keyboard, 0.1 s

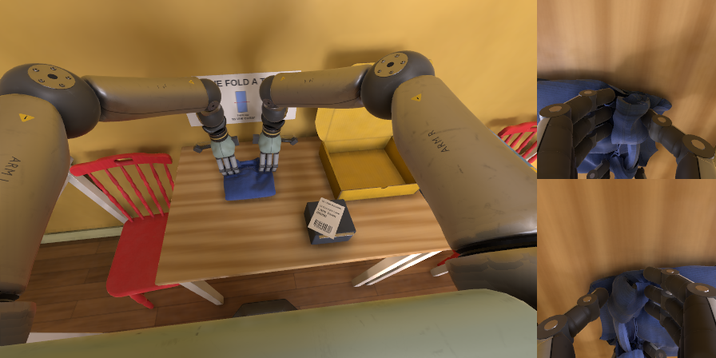R -10 585 522, -12 99 -1, 12 0 -99, 41, tips 0 -30 145, 23 28 147, 0 28 146, -23 28 147. L -138 584 505, 12 99 1, -12 0 99, 32, tips 0 25 145, 23 -22 146, 0 -24 146, -23 -23 146. Base. Head -6 53. Camera 625, 0 80 60, 100 0 0

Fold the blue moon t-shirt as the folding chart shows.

R> a1 w3 i1 x1 L> w5 i2 x1
